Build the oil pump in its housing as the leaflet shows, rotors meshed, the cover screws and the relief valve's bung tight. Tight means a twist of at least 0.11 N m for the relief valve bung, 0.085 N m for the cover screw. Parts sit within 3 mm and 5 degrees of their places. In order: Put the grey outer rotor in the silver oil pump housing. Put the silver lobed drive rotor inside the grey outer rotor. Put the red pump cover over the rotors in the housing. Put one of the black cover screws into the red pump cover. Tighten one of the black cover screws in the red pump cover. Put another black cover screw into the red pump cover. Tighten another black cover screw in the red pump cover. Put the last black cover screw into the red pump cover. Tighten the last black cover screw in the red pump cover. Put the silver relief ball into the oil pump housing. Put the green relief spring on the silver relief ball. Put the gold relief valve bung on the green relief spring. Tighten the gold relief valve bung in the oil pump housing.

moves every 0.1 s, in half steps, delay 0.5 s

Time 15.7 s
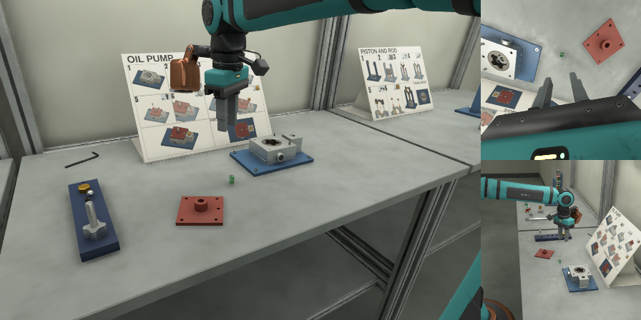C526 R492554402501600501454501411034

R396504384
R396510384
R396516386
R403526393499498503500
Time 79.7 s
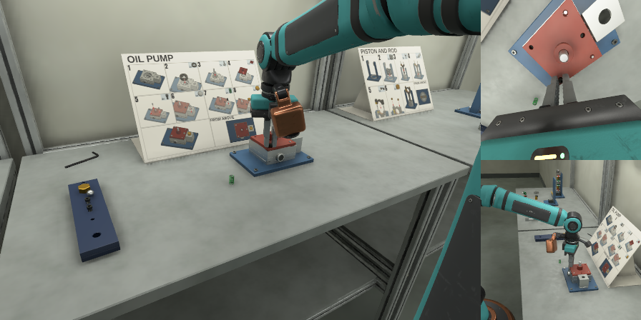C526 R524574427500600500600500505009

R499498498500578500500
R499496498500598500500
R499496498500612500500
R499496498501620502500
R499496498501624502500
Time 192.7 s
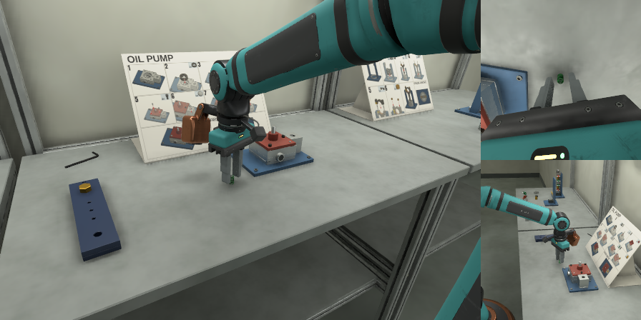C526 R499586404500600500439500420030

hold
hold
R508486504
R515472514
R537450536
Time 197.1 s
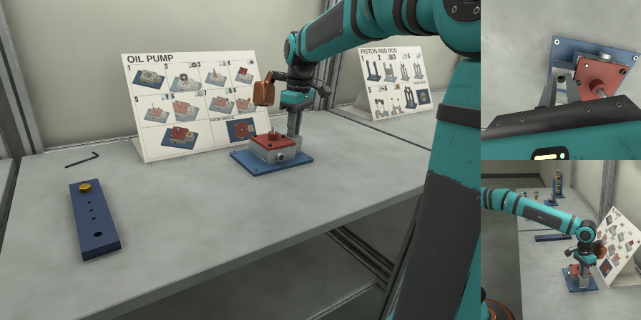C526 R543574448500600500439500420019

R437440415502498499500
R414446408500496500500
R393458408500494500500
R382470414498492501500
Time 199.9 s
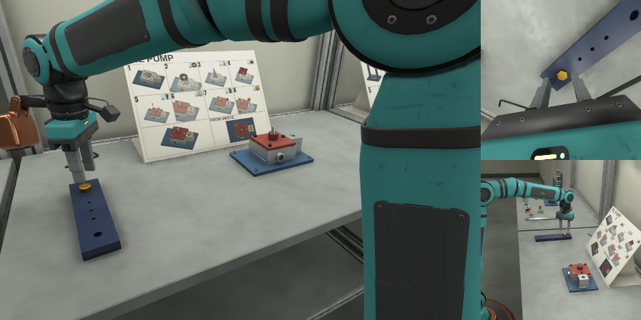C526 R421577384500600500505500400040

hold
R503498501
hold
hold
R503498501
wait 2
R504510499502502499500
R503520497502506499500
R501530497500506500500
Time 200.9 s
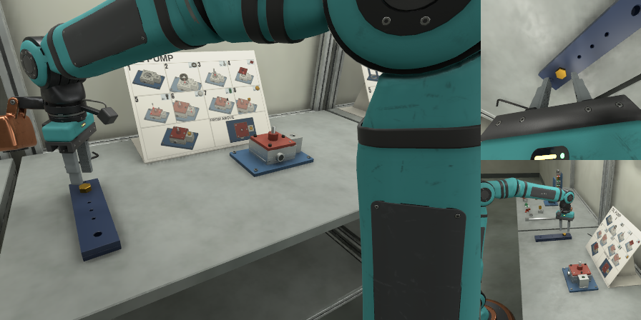C526 R421577385500600500505500400040

R501532497
R502528499500502500500
R502520499
hold
hold
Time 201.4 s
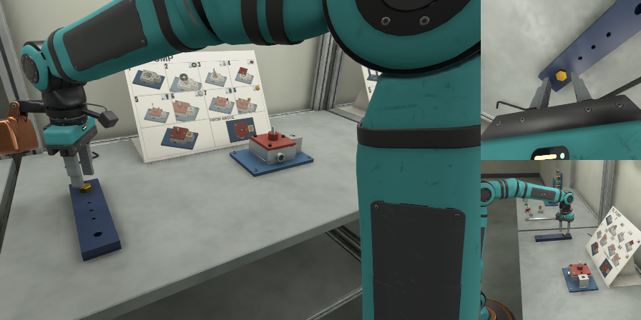C526 R421580384500600500503500400040

hold
R502498499500500500460
hold
hold
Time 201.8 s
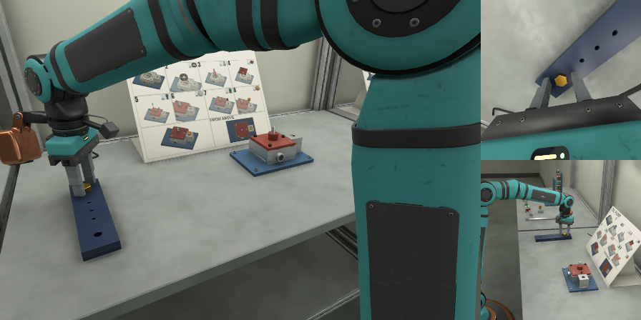C526 R421584384500600500502500400040

hold
hold
hold
R507486502
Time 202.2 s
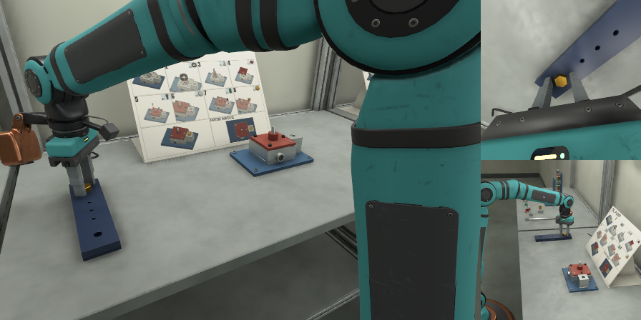C526 R421584384500600500502500400021

R517474507
R547464523
R577462538
R605460552500498500500
R620456560500496500500
R628456564500492500500
R631456567500486500500
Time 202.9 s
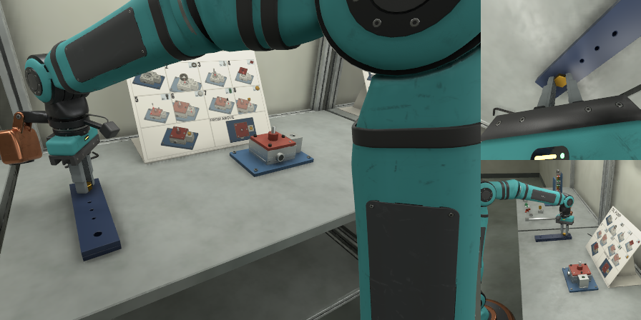C526 R423582385500600500502500400021

R633458567502478499500
R632458565501472497500
R632458565501470497500
R632460565501470497500
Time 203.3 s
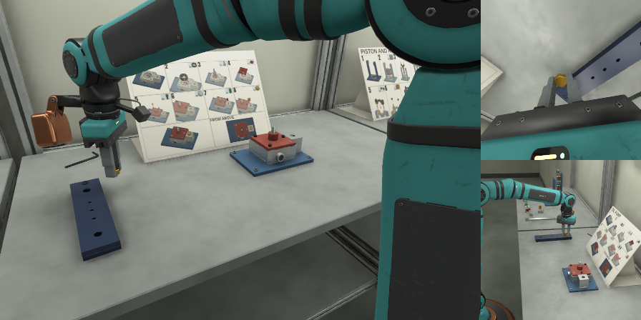C526 R440576394499600500503500400021

R632462565501472497500
R634464564502474499500
R634466564501476497500
R637468565501480497500
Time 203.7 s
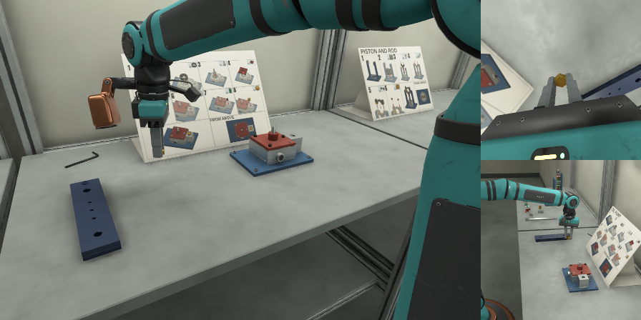C526 R463569405499600500517500401021

R635472566501482497500
R635476566501484497500
R635482566501486497500
R635490568501490497500
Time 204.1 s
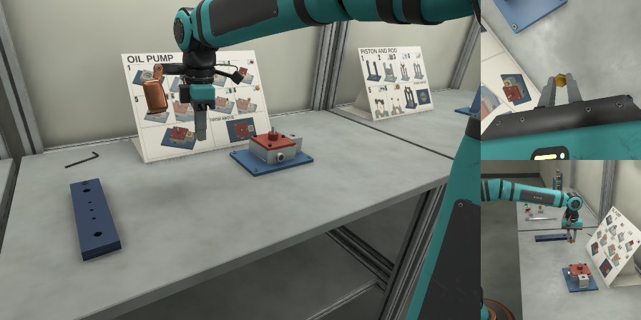C526 R486563416499600500533500406021

R634502570499492498500
R630516572499494498500
R613538571501494497500
R592554565
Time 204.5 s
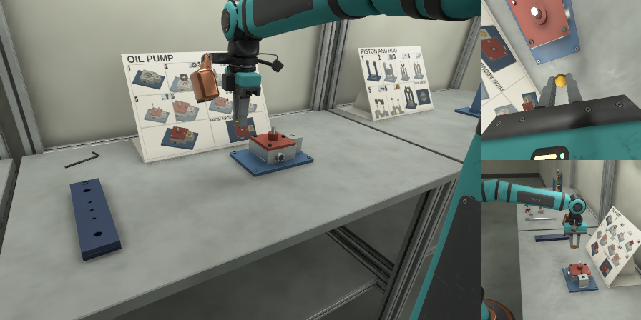C526 R509558428499600500543500410021

R561556547
R534546529
R513526513
R503510503
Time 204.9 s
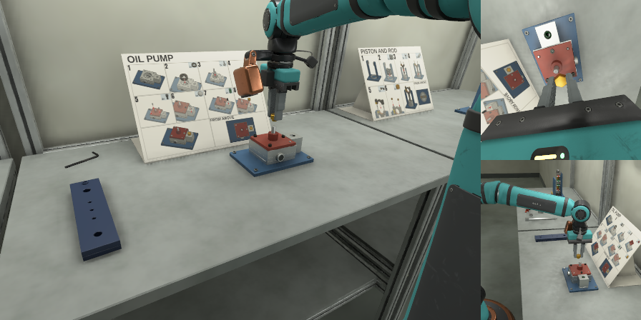C526 R532559440499600499547500412021

hold
hold
hold
hold
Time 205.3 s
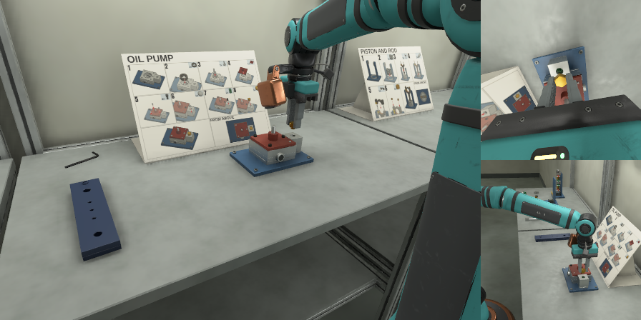C526 R543569448500600500548500412021

hold
hold
R499496496
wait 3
R501498497
R499502496
R499504496
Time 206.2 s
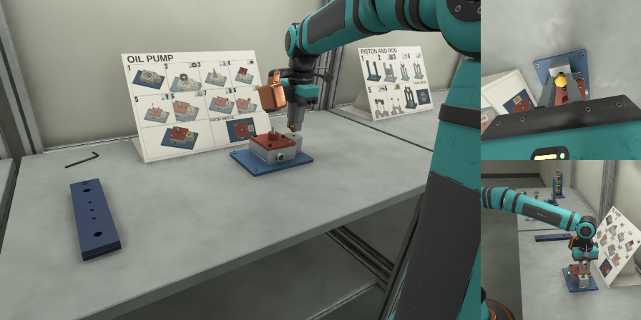C526 R543569448500600500548500412021

R499506496
R499508498
R499508498
R499508498
R499506496
R501506496
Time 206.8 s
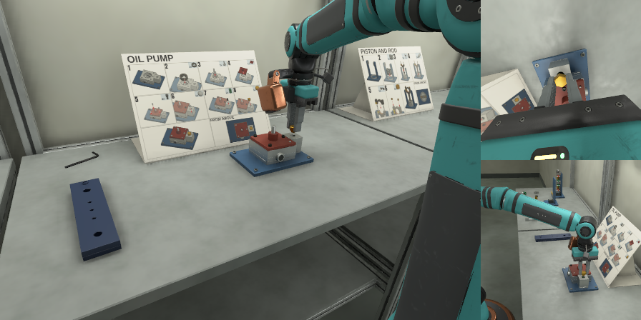C526 R542570448500600500548500412021

hold
hold
R499496498
hold
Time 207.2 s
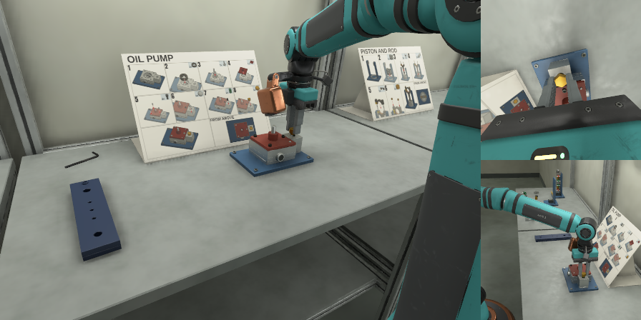C526 R542572448500600500548500412021

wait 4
R499496496500544500500
R499496496501588502500
R499496496501624502500
R499496496501632502500
R499496496500634500500
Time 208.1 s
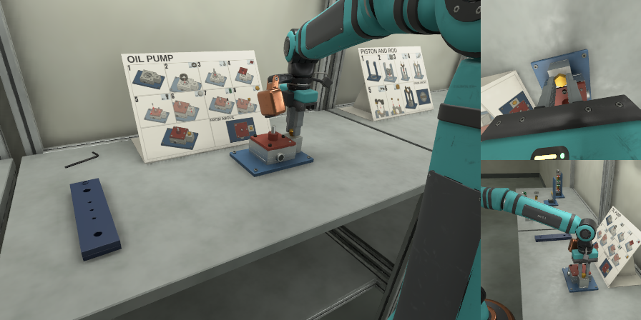C526 R542573448500600500548500412021

R499496496500634500500
R499496496501636502500
R501496496501636502500
R501496496500634500500
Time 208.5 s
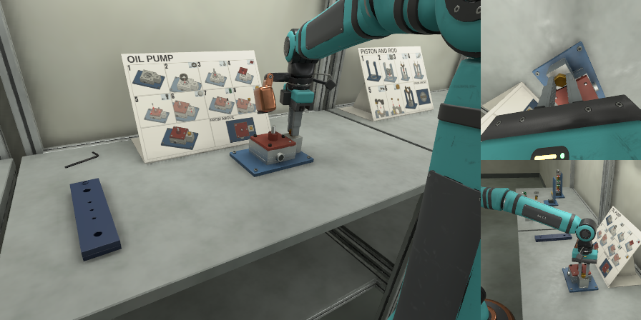C526 R542573448500600500500500400021

R501496496500634500500
R499496496500634500500
R499496496500636500500
R499496496500634500500
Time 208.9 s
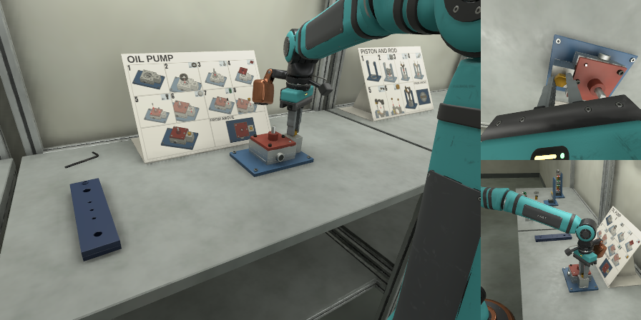C526 R542573448500600500427500431021

R499496496500634500500
R499496496500634500500
R499496496500636500500
R499496496500636500500
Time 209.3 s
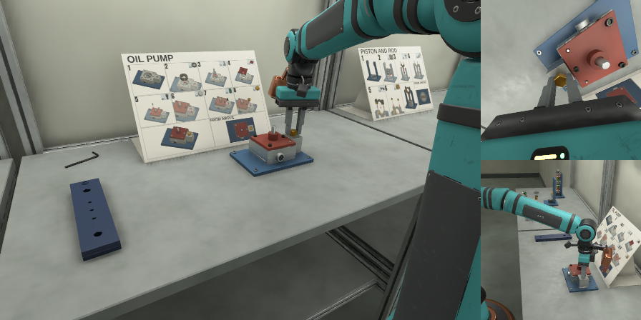C526 R542573448500600500400500505021

R499496496500634500500
R499496496500634500500
R499496496500634500500
R499496496500636500500
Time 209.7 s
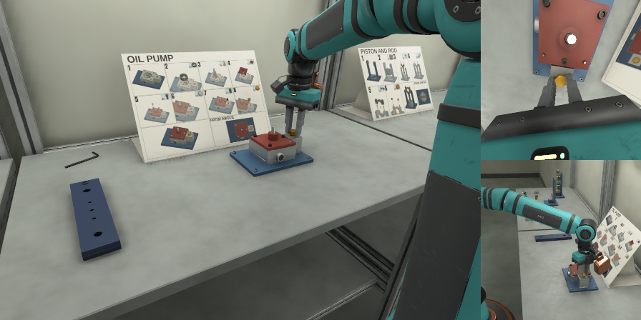C526 R543573448500600500435500576021

R499496496500634500500
R499496496500634500500
R499496496500626500500
R499496496500590500500
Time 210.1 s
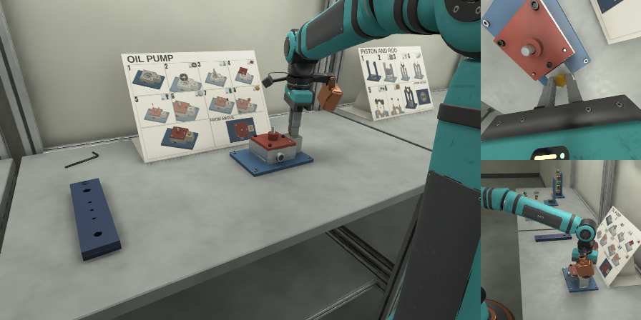C526 R543573448500600500510500599021

R499498496500548500510
hold
R499498498500496500500
R501496497500456500500
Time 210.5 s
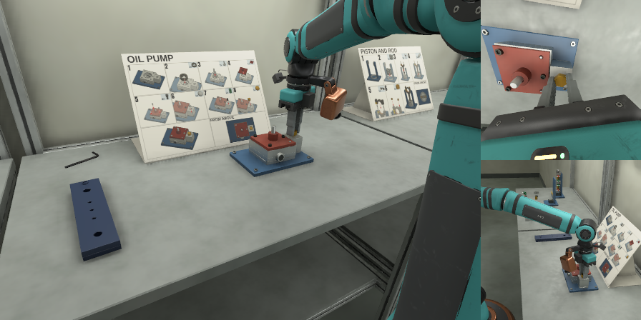C526 R543573448500600500579500561021

R501496497500412500500
R501496497500380500500
R499498498500370500500
R499498498500368500500
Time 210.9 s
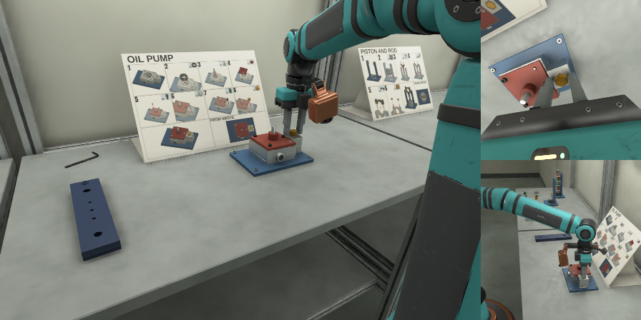C526 R542573448500600500594500535031

R499498498500368500500
R501496497500368500500
R501496497500368500500
R501496497502368499500
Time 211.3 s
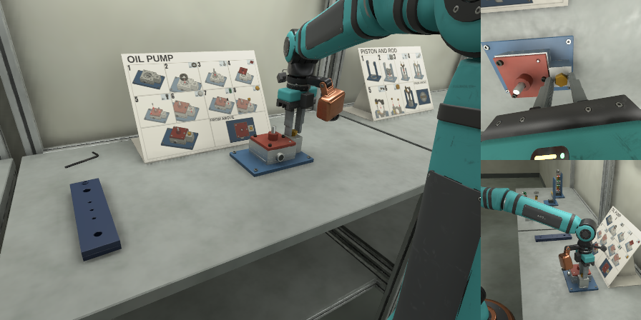C526 R542573448500600500565500576031

R499498498503366501500
R499498496501366502500
R501498496500368500500
R501498497500368500500
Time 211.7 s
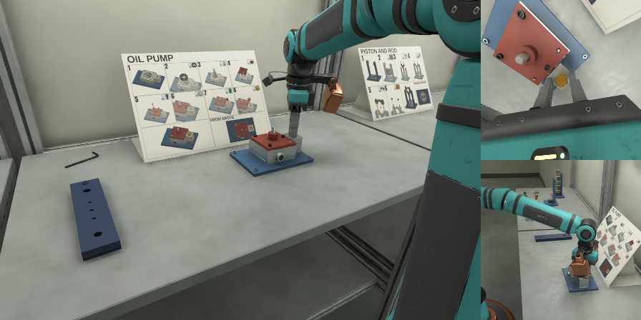C526 R542573448500600499490501599031

R501496497500368500500
R499496498501368502500
R499496498501368502500
R501498497501368502500
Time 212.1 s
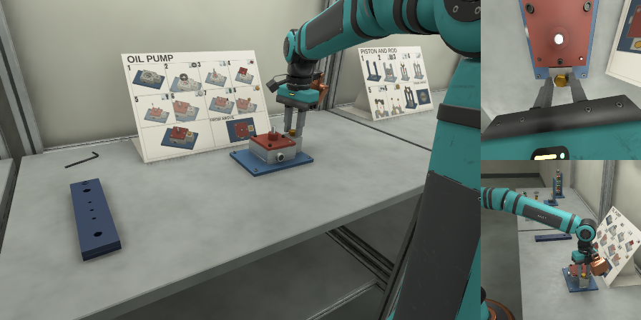C526 R542573448500600500421500561031

R501498497500368500500
R501498497500368500500
R499496498500368500500
R499496498500368500500
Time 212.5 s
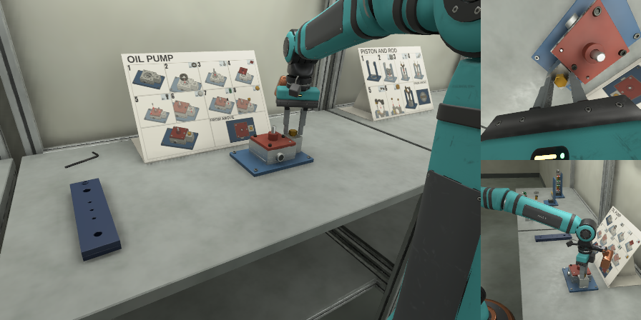C526 R542573448500600500401500486031

R499498498500368500500
R501498497500366500500
R501498497500366500500
R501496497500368500500
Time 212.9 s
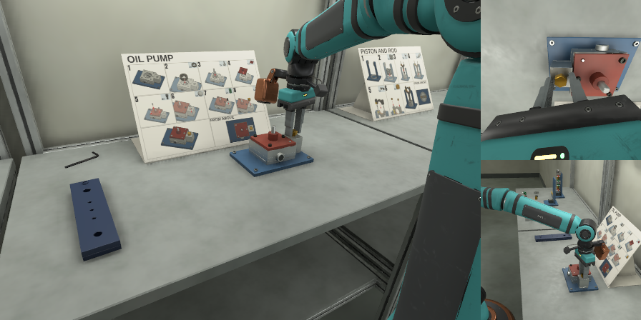C526 R542573448500600500442500419031

R499496496500376500500
R499498496498412501500
hold
hold
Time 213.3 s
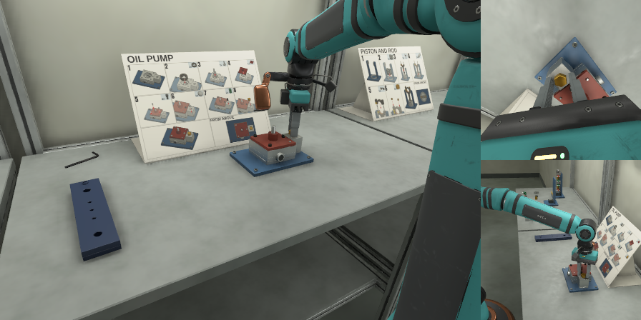C526 R542573448500600500518500402031

hold
R501496497
R501496497502500499500
hold
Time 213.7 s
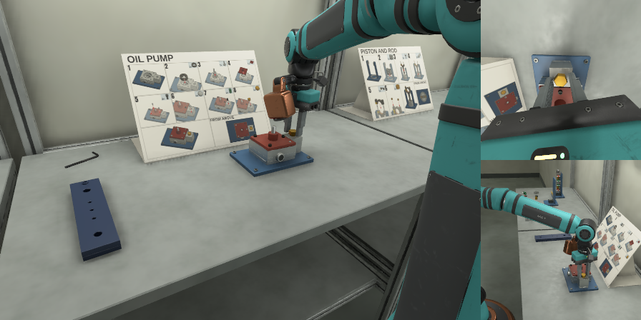C526 R542573448499600500575500434031

R499498498500500500469
R499498498500500500500
hold
hold
R499498498500524500500
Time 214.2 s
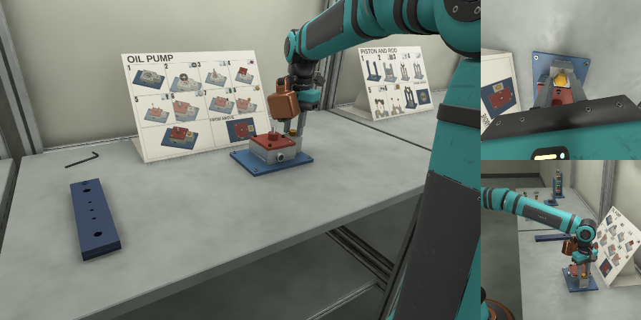C526 R542573448500600500577500436031

R499498498500566500500
R501498497500606500500
R501498497500626500500
R501498497500632500500
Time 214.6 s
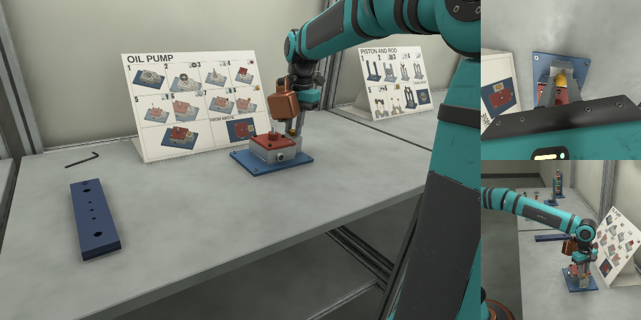C526 R542573448500600500577500436021

R501498497500632500500
R501498496500632500500
R501498496500632500500
R501498496500632500500
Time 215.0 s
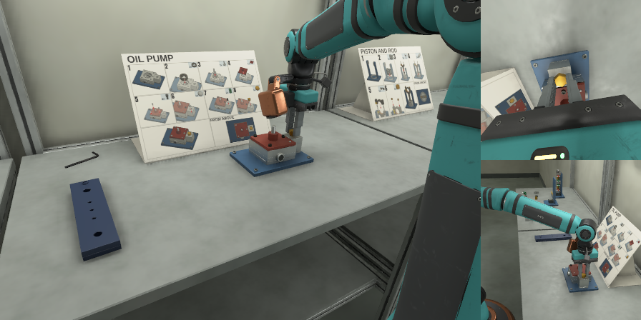C526 R542573448500600500535500406021

R501498496500634500500
R501498496500634500500
R501498496498632501500
R501498496498632501500
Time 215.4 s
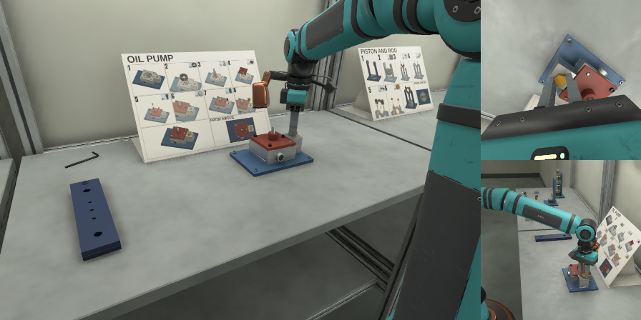C526 R542573448500600500457500410021

R501498496498632501500
R500498494499632498500
R500498494499632498500
R498498494500632500500
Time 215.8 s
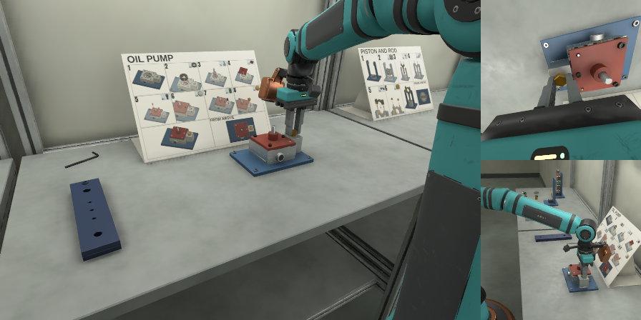C526 R542573448500600500405500469021

R498498494498632501500
R498498494498632501500
R498498494498632501500
R499498496498632501500
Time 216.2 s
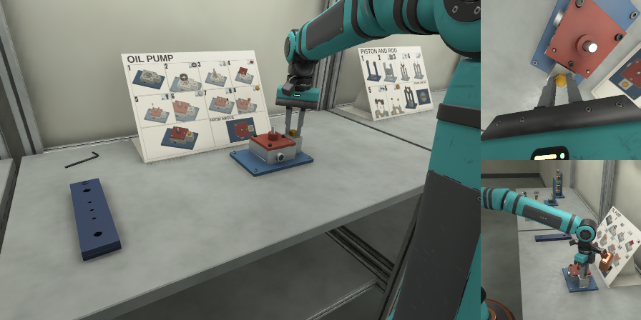C526 R543573448500600500411500546021

R499498496498632501500
R499498496498634501500
R497498497498634501500
R497498497498632501500
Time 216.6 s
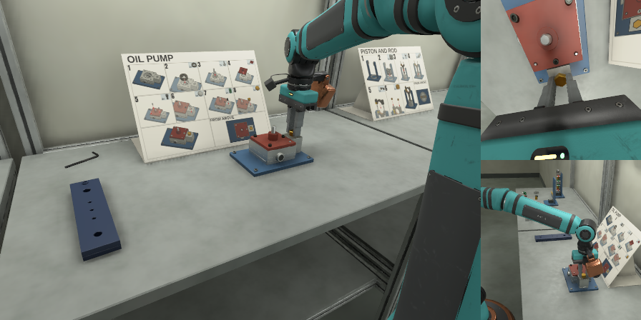C526 R543573448500600500472500596021

R497498497498632501500
R497498497499608503500
R499498496501566502500
R499498498501528502510
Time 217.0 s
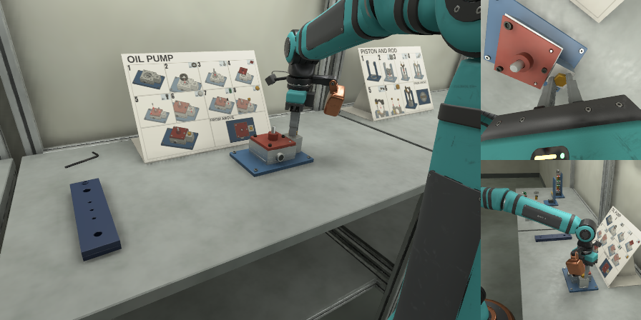C526 R543573448500600500550500587021

hold
hold
hold
R499496496500474500500
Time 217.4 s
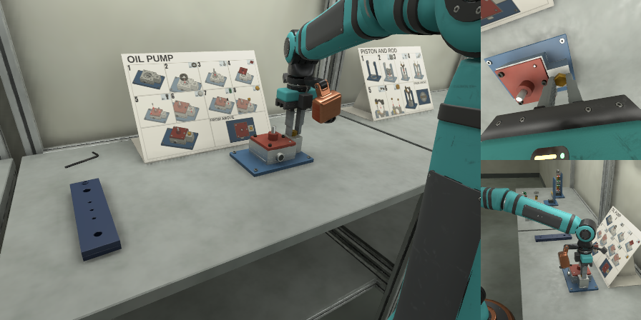C526 R543573448500600500593500537021

R499496496500432500500
R499496498500392500500
R501498497500374500500
R501498497500368500500
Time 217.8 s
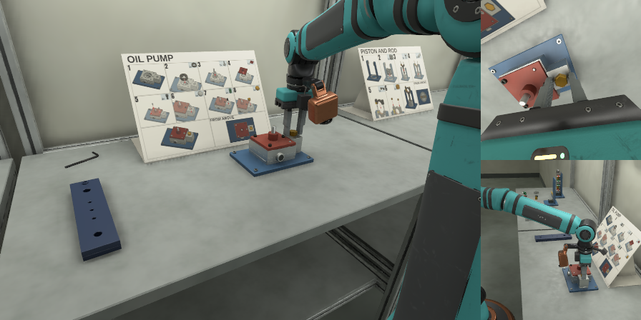C526 R542573448500600500594500534031

R501498496500368500500
R499496498502366499500
R499496498502368499500
R499496498503368501500
